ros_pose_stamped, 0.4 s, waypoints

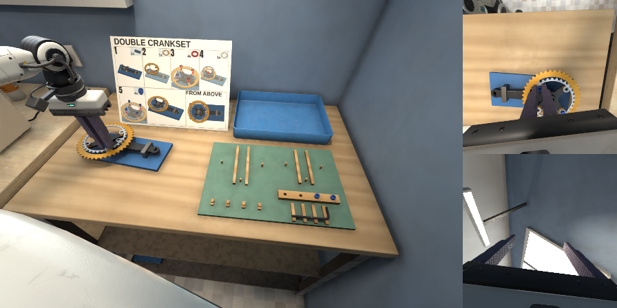R 384 -15 1883, 63 71 32, 44 2 -90, 128. L 394 548 934, 0 0 -100, -38 92 0, 11. Base. Head 22 48. Camera 142 30 1359, 62 26 -74, 38 -92 0
right_pose: {position: {x: 0.3836, y: -0.0155, z: 1.8833}, orientation: {x: -0.570, y: 0.117, z: -0.407, w: 0.704}}
right_gripper: {position: 0.1280}
left_pose: {position: {x: 0.3937, y: 0.5476, z: 0.9335}, orientation: {x: -0.196, y: 0.981, z: 0.000, w: 0.002}}
left_gripper: {position: 0.0111}
base: {forward: 0.0000, left: 0.0000, turn_left: 0.000}
head: {pan: 0.391, tilt: 0.836}

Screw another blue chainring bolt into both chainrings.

right_pose: {position: {x: 0.3846, y: -0.0149, z: 1.8829}, orientation: {x: -0.570, y: 0.117, z: -0.407, w: 0.704}}
left_pose: {position: {x: 0.3937, y: 0.5476, z: 0.9315}, orientation: {x: -0.153, y: 0.988, z: 0.000, w: 0.002}}
left_gripper: {position: 0.0257}
